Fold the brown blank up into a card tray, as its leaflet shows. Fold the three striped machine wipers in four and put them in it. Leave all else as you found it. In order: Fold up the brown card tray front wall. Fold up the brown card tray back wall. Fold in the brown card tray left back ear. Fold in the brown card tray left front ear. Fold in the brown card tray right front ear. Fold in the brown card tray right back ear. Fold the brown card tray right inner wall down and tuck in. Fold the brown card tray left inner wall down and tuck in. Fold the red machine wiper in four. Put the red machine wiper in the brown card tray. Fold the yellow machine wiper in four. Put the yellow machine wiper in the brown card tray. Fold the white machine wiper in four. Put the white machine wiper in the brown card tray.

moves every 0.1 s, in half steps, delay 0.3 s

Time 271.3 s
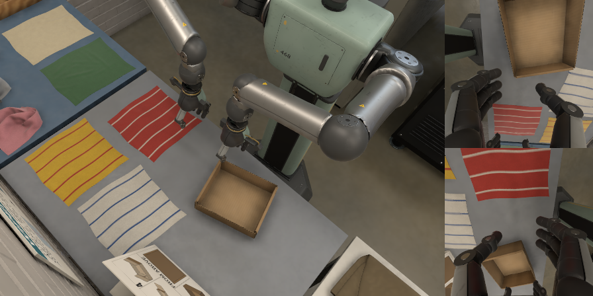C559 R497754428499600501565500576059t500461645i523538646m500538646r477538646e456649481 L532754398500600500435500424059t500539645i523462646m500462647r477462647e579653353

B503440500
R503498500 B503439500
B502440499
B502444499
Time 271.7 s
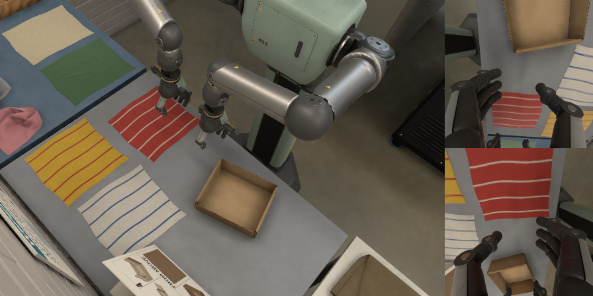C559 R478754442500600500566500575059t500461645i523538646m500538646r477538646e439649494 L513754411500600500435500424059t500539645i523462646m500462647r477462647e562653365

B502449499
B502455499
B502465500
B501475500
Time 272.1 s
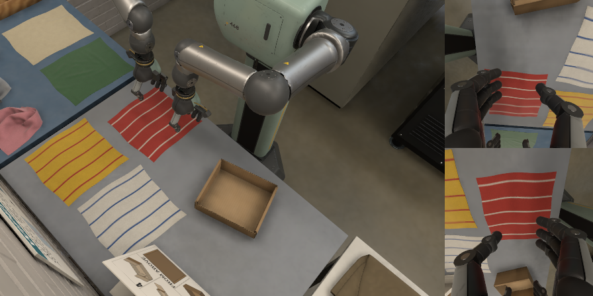C559 R457754457500600500566500575059t500461645i523538646m500538646r477538646e419649509 L491754426500600500435500424059t500539645i523462646m500462647r477462647e541653379

B501486500
hold
hold
hold
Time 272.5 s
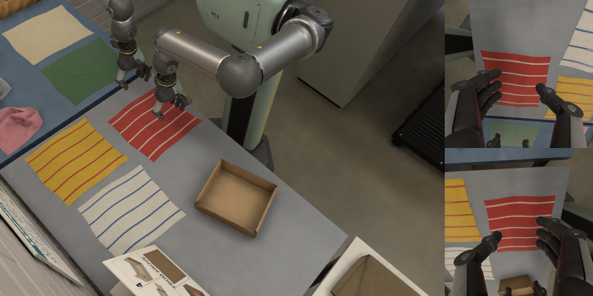C559 R443754466500600500566500575059t500461645i523538646m500538646r477538646e406649518 L478754436500600500435500424059t500539645i523462646m500462647r477462647e528653388

hold
hold
hold
hold
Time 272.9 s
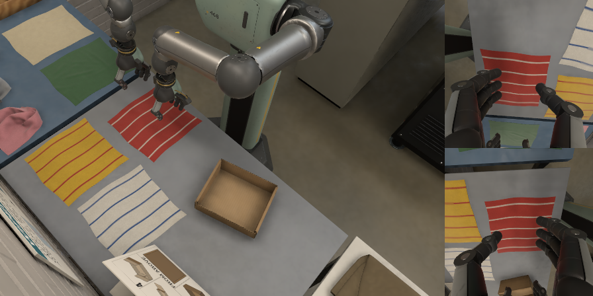C559 R444754466500600500566500575059t500461645i523538646m500538646r477538646e405649518 L478754435500600500435500424059t500539645i523462646m500462647r477462647e527653389

hold
hold
hold
R501512502 L501512502
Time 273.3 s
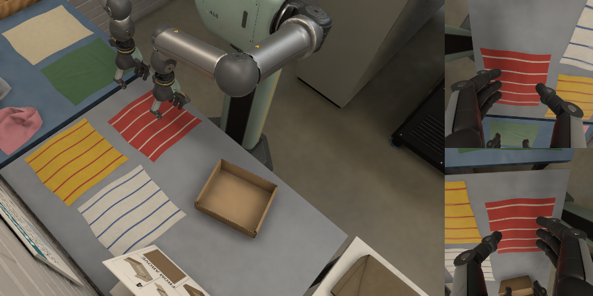C559 R443754467500600500566500575059t500461645i523538646m500538646r477538646e404649519 L477754436500600500435500424059t500539645i523462646m500462647r477462647e526653389

R502528503 L502528503
R504540502 L502540503
R504546499e492540486 L501546502
R504552499e490554490 L504552502
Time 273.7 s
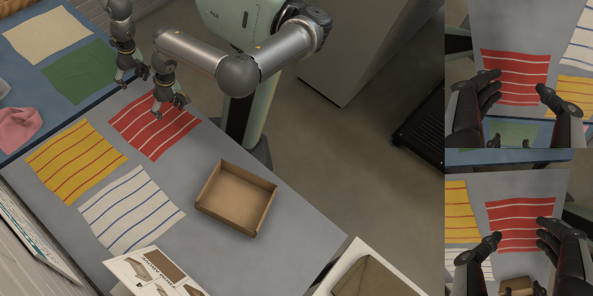C559 R443755467500600500566500575059t500461645i523538646m500538646r477538646e404650518 L478755436500600500435500424059t500539645i523462646m500462647r477462647e526654389

R507558502 L504558502
R505562503 L502562503
R505564503e493560495 L502564503500502500500
R506560501e494560499 L504562502
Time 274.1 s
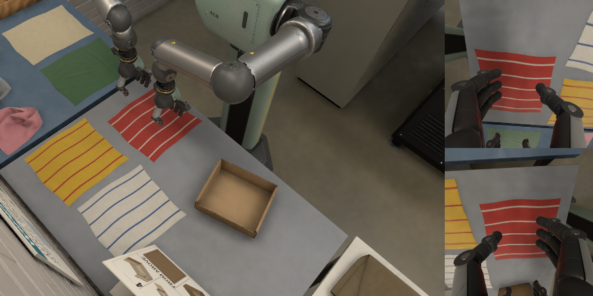C559 R443763467500600501566500575059t500461645i523538646m500538646r477538646e403658516 L477764436500600500435500424059t500539645i523462646m500462647r477462647e524661390

R504560502 L505560503
R506556501497502500500 L504556502
R506550501 L502550503
R504540502 L504542502
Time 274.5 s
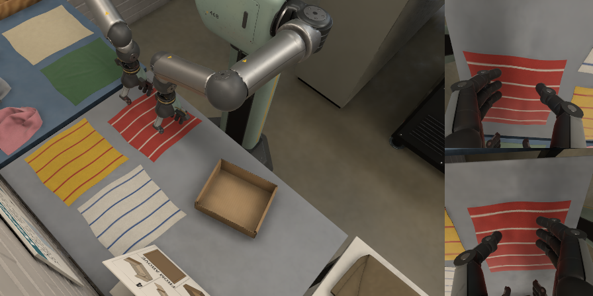C559 R444779467500600501566500575059t500461645i523538646m500538646r477538646e402670513 L478779437501600500434501425059t500539645i523462646m500462647r477462647e521670391

R504532502 L502532503
R504516502 L503516500
hold
R503498500
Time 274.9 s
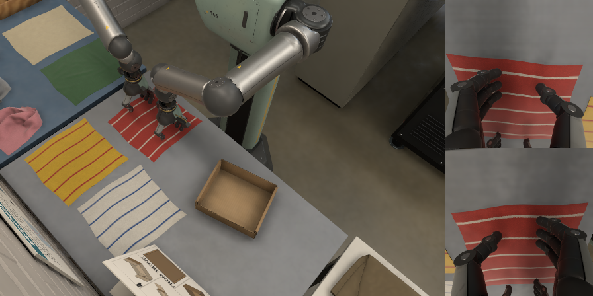C559 R444790467500600500566500575059t500461645i523538646m500538646r477538646e402677512 L478791438501600500434500425059t500539645i523462646m500462647r477462647e520678392

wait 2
R501500502 L501500502
R503504500 L503504500
R503506500 L503504500
R503504500 L503504500
